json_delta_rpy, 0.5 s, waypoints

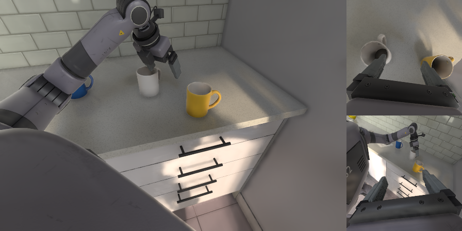R 321 -101 282, 17 91 -37, 92 -1 38, 94. L 522 361 130, 48 1 -88, 4 -100 1, 94. Camera 127 48 378, 61 42 -67, 57 -82 0

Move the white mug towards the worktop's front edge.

{"right": {"position": {"x": -0.1, "y": 0.1, "z": -0.1}}, "left": {"position": {"x": -11.2, "y": 86.8, "z": -1.7}, "rotation": {"roll": 0.2, "pitch": 4.7, "yaw": 3.0}}}
